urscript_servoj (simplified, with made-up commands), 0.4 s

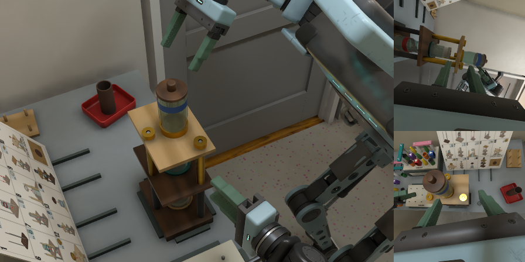R joints 153 46 -74 117 93 -94 60, 487 -174 402, 60 13 -79, 21 -98 0, 80. L joints 90 51 -54 114 131 -27 37, 527 68 272, 24 -97 0, -1 -1 100, 36. Torso joints 313. Camera 793 544 1066, -28 -59 -75, -90 43 -1
right: servoj([2.6720, 0.8052, -1.2994, 2.0337, 1.6168, -1.6479, 1.0523])
right: rq_move(69)
left: servoj([1.5778, 0.8916, -0.9508, 1.9866, 2.2786, -0.4684, 0.6391])
left: rq_move(172)
set_torso([0.313])

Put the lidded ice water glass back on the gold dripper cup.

right: servoj([2.6730, 0.8395, -1.2858, 2.0366, 1.6307, -1.6607, 1.0228])
